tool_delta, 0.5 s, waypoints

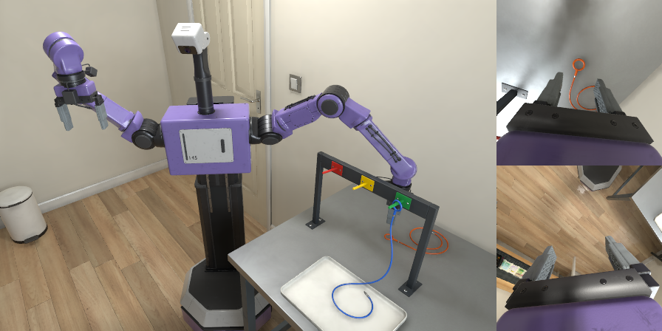R -488 375 906, 0 100 0, 100 0 0, 94. L 514 822 988, 1 100 0, 61 -1 79, 60. Base. Camera 928, -2 51 86, 100 4 0

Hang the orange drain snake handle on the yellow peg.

R500500500 L501498600501501512500 B500500500
